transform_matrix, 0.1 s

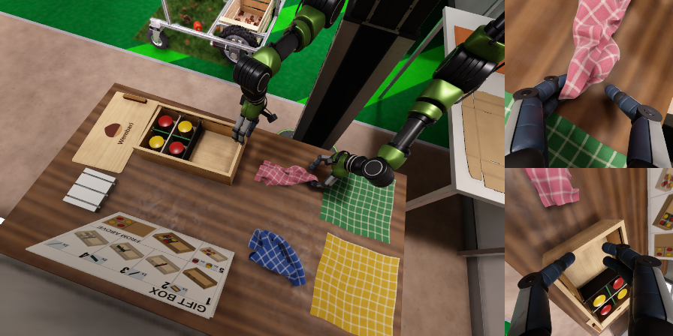R 378 -303 154, 44 -7 -90, 86 -25 44, 40, tips 0 -29 146, 12 27 146, -12 28 146. L 361 -18 26, 21 -51 -84, -92 -40 2, 48, tips 0 33 146, 12 -32 147, -12 -32 147. Base. Camera 777 -179 813, -41 -8 -91, -34 94 7
right matrix: 0.252 0.864 0.436 0.378 0.966 -0.249 -0.066 -0.303 0.052 0.438 -0.897 0.154; gripper: 0.040; thumb: 0.000 -0.029 0.146; index: 0.012 0.027 0.146; middle: -0.012 0.028 0.146
left matrix: 0.344 -0.916 0.206 0.361 -0.761 -0.400 -0.510 -0.018 0.550 0.019 -0.835 0.026; gripper: 0.048; thumb: 0.000 0.033 0.146; index: 0.012 -0.032 0.147; middle: -0.012 -0.032 0.147
base: 0.000 0.000 0.000

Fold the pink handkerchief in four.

right matrix: 0.227 0.882 0.412 0.377 0.973 -0.227 -0.051 -0.286 0.048 0.413 -0.910 0.151; middle: -0.012 0.029 0.146
left matrix: 0.343 -0.916 0.206 0.360 -0.762 -0.400 -0.510 -0.017 0.550 0.018 -0.835 0.028; thumb: 0.000 0.034 0.146; index: 0.012 -0.033 0.146; middle: -0.012 -0.033 0.146
